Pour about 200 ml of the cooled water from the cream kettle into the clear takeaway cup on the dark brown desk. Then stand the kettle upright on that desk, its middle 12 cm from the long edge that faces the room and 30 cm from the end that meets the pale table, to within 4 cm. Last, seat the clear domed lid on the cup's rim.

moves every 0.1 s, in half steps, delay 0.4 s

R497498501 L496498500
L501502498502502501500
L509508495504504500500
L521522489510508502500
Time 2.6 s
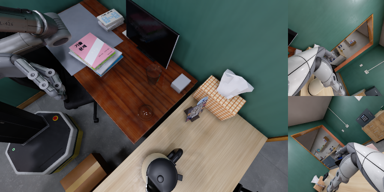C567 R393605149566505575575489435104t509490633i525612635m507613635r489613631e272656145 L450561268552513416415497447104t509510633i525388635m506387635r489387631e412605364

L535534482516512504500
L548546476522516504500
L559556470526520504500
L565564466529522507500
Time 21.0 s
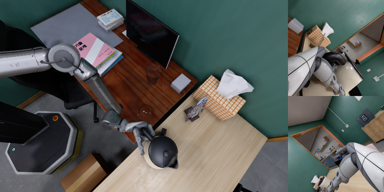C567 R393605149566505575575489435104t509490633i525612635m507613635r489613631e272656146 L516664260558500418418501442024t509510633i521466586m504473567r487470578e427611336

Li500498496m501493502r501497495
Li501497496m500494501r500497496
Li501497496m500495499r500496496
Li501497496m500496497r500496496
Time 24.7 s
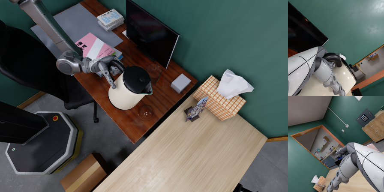C567 R393605149566505575575489435104t509490633i525612635m507613635r489613631e272656146 L483624326577514437437496422038t509510633i521456572m506456570r489460564e388555373

L463490599503486508500e459476501
L463488599503486508500e460476499
L463490599503484508500e467478496
L464490596503484508500e472482495
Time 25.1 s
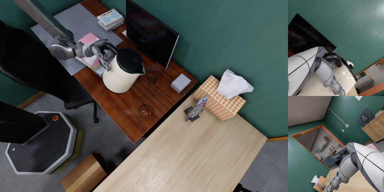C567 R393605149566505575575489435104t509490633i525612635m507613635r489613631e272656146 L475622347581518445445495417038t509510633i521456572m506456570r489460564e377546373

L471490583505486509500e479482494
L483490571507488514500i502498495m500501499r501498500e484486492
L500494543508492518500i502499494
L518494520510494523500i502499493r501497500
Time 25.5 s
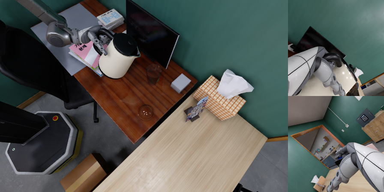C567 R393605149566505575575489435104t509490633i525612635m507613635r489613631e272656146 L468622367585523454453495412038t509510633i521456572m506456570r489460564e369541373

L534496496513496527500i501499492m499500497r501497498
L543498483514498529500i500499492m499499496r500497496
L543500478511500528500i498499492r499498494
L535498482510500523500
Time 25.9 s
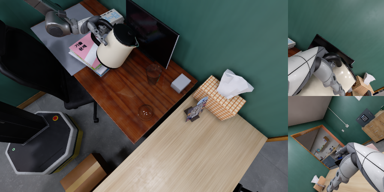C567 R393605149566505575575489435104t509490633i525612635m507613635r489613631e272656146 L467623380586534461460495409037t509510633i523457572m506457570r490459565e365538372

L522494487508500518500i499496500m501500500r499502498
L513492490506500513500i500493502m502499501r500502497
Lm502498501
Li501493501m501498499r500500495
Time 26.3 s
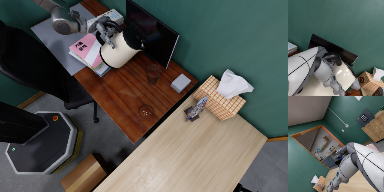C567 R394606149566505575575489435104t509490633i525612635m507613635r489613631e272656146 L476625377578552465462496408037t509510633i522458568m505457569r489458565e370534367

L495492502501500503500i501495499m500499498r500498495
Li501498494m499500496r500496497
hold
Li499504495m499501499r500498503
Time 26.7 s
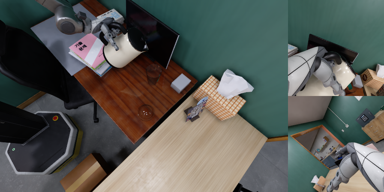C567 R393605149566505575575489435104t509490633i525612635m507613635r489613631e272656146 L479625376574558467462496408039t509510633i522453572m507456571r489461563e374533363

Li499504495m499501500r500497505
L492490503503500503500i499503494m498500501r499496505
L492488503i499501492r499495504
Li499499492m500498499r499496500
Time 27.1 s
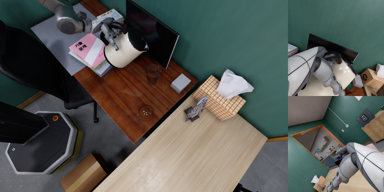C567 R393605149566505575575489435104t509490633i525612635m507613635r489613631e272656146 L479626376574558466462495408039t509510633i523453571m506456568r489461561e374533363

Li500498494m501497498r500498496
hold
hold
L498492499503500503500i501494503m501500500r501503495
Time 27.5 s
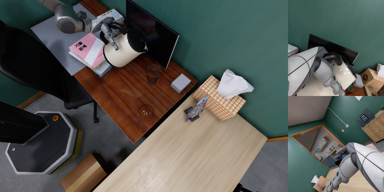C567 R393605149566505575575489435104t509490633i525612635m507613635r489613631e272656146 L479625376574559467462496408036t509510633i522458568m504457570r489457568e374533363

L501492496505502509500i501493502m502500499r501504494
L508492490507506514500i501493503r501504494
L516492487509508516500i501494501m501499498r500501494
L522492483511512521500i501496498m500499498r500498497
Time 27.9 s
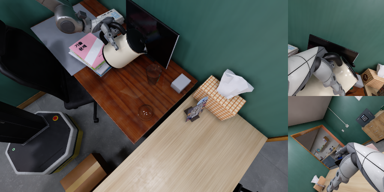C567 R393605149566505575575489435104t509490633i525612635m507613635r489613631e272656146 L479625376574559467462496408037t509510633i522458567m505457569r489457566e374533363

L527492481512514524500i500499493m498498498r499496501
L528492479513514527500
L525492480514512525500
L519494484514510525500i500502496m500500501r500500504
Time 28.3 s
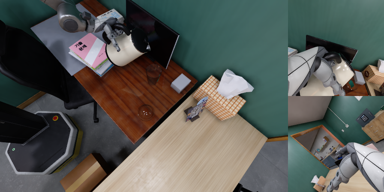C567 R393605149566505575575489435104t509490633i525612635m507613635r489613631e272656146 L482626374567566467458496409040t509510633i523452574m507457569r490462559e376532361

L514494491515506523500i500502495m501500502r500500505
L509494495515504523500i500502494m501499503r501500506
L503500497512502520500i500499494m501498502r501500503
L501502498512502520500i500497495m501498500r501500498
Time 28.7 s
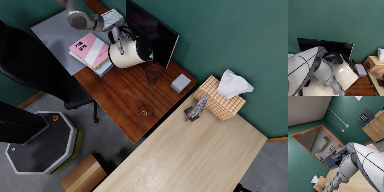C567 R393605149566505575575489435104t509490633i525612635m507613635r489613631e272656146 L488627369552579467451496413039t509510633i522454570m505457568r489459561e381532357

L496492500510500517500i500496498m501498498r500500493
L496484500i500495500m500497496r499499491
Li500493502m499497495r498499491
Li501493502m498497494r498499492
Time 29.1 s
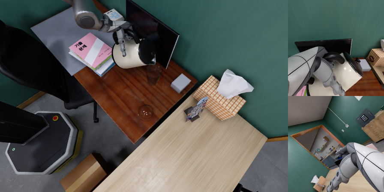C567 R393605149566505575575489435104t509490633i525612635m507613635r489613631e272656146 L491630368539588471449495414037t509510633i522457567m506457571r490459568e388532350

L495490502503500503500i501493501m497497494
Li501495499r500500497
Li500497497m498496498r501500500
L493488502
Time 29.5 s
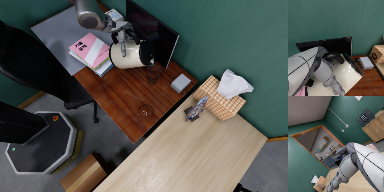C567 R393605149566505575575489435104t509490633i525612635m507613635r489613631e272656146 L491630368534590474449495414038t509510633i522455570m506457569r489459561e390531346

L494488500
hold
L496492500505500509500
L497494501510500519500
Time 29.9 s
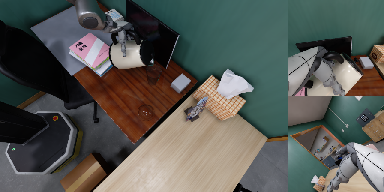C567 R394605149566505575575489435104t509490633i525612635m507613635r489613631e272656146 L491630368534591474449495414039t509510633i522453571m504457567r489459561e391531346

L498496499514502525500
L499496497514502525500
L498496499513500522500
L498496499510500519500
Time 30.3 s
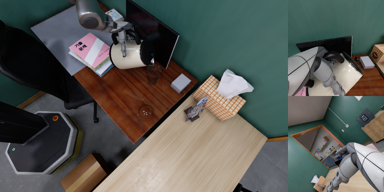C567 R393605149566505575575489435104t509490633i525612635m507613635r489613631e272656146 L491630368531592476449494414039t509510633i522453571m504457567r489459562e391531345

L496494500509500514500
L496492500506500511500
hold
hold
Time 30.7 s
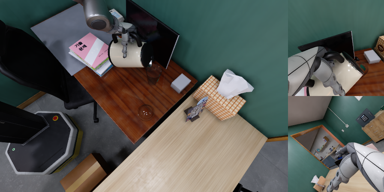C567 R393605149566505575575489435104t509490633i525612635m507613635r489613631e272656146 L491632368517597483450493414039t509510633i522453571m504457567r489459563e396533339

L496488500505500504500
hold
hold
hold
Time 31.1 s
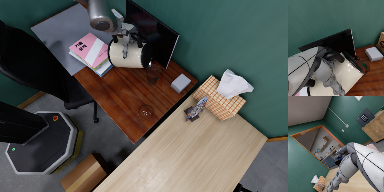C567 R393605149566505575575489435104t509490633i525612635m507613635r489613631e272656146 L491633368512598484450492414039t509510633i522453571m504457567r489459563e399534337

hold
hold
hold
hold
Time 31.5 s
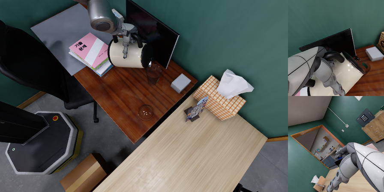C567 R393605149566505575575489435104t509490633i525612635m507613635r489613631e272656146 L491633368512598485450493414039t509510633i522453571m504457567r489459563e399534336

hold
hold
hold
hold
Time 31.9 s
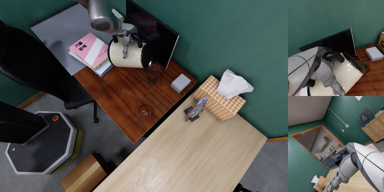C567 R393605149566505575575489435104t509490633i525612635m507613635r489613631e272656146 L491633368512598485450493414039t509510633i522453571m504457568r489459563e399534336

hold
hold
hold
hold
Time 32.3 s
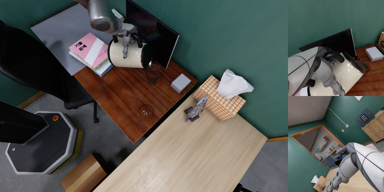C567 R393605149566505575575489435104t509490633i525612635m507613635r489613631e272656146 L491633368512598485450493414039t509510633i522453571m504457567r489459563e399534336

hold
hold
hold
hold
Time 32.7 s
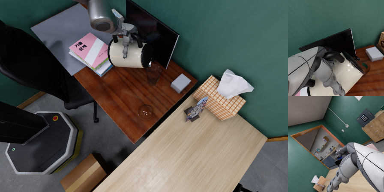C567 R393605149566505575575489435104t509490633i525612635m507613635r489613631e272656146 L491633368512598485450493414039t509510633i522453571m504457567r489459563e399534336

hold
hold
hold
hold
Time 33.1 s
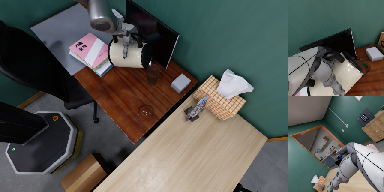C567 R393605149566505575575489435104t509490633i525612635m507613635r489613631e272656146 L491633368512598485450493414039t509510633i522453571m504457567r489459563e399534336

hold
hold
hold
hold
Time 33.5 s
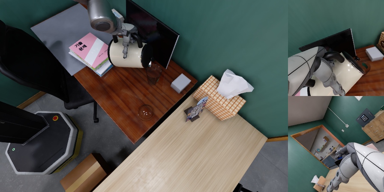C567 R393605149566505575575489435104t509490633i525612635m507613635r489613631e272656146 L491633368512598485450493414039t509510633i522453571m504457567r489459563e399534336

hold
hold
hold
hold
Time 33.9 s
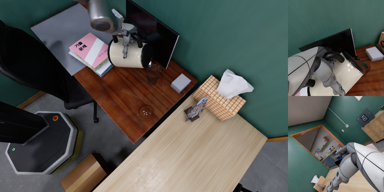C567 R393605149566505575575489435104t509490633i525612635m507613635r489613631e272656146 L491633368512598485450493414039t509510633i522453571m504457567r489459563e399534336

hold
hold
hold
hold
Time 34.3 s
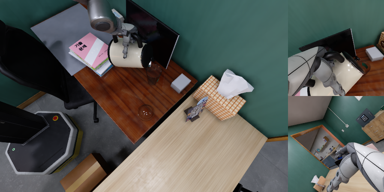C567 R393605149566505575575489435104t509490633i525612635m507613635r489613631e272656146 L491633368512598485450493414039t509510633i522453571m504457567r489459563e399534336

hold
hold
hold
hold
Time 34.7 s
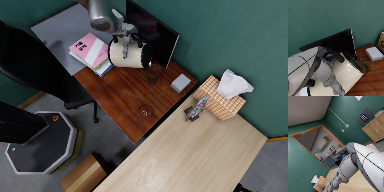C567 R393605149566505575575489435104t509490633i525612635m507613635r489613631e272656146 L491633368512598485450493414039t509510633i522453571m504457567r489459563e399534336

hold
hold
hold
hold
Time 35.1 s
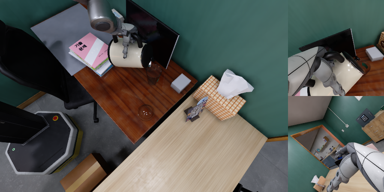C567 R393605149566505575575489435104t509490633i525612635m507613635r489613631e272656146 L491633368512598485450493414039t509510633i522453571m504457567r489459563e399534336

hold
hold
hold
hold
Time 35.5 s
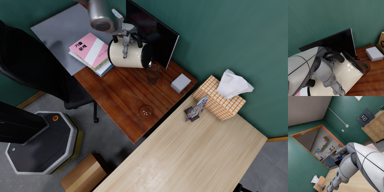C567 R393605149566505575575489435104t509490633i525612635m507613635r489613631e272656146 L491633368512598485450493414039t509510633i522453571m504457567r489459563e399534336

hold
hold
hold
hold
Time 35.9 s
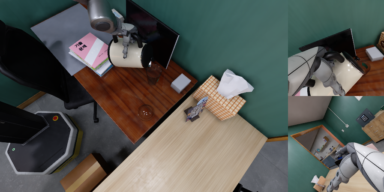C567 R393605149566505575575489435104t509490633i525612635m507613635r489613631e272656146 L491633368512598485450493414039t509510633i522453571m504457567r489459563e399534336

hold
hold
hold
hold
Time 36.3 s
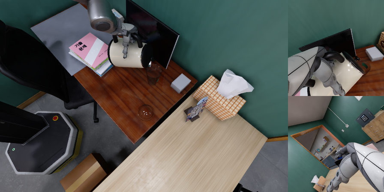C567 R393605149566505575575489435104t509490633i525612635m507613635r489613631e272656146 L491633368512598485450493414039t509510633i522453571m504457567r489459563e399534336

hold
hold
hold
hold
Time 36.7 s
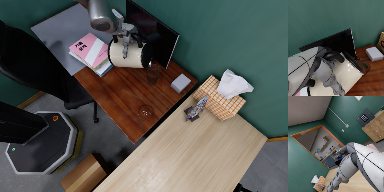C567 R393605149566505575575489435104t509490633i525612635m507613635r489613631e272656146 L491633368512598485450493414039t509510633i522453571m504457567r489459563e399534336

L496488500505500504500
L498488499506500507500
L501490498505500509500
L503490497507500509500
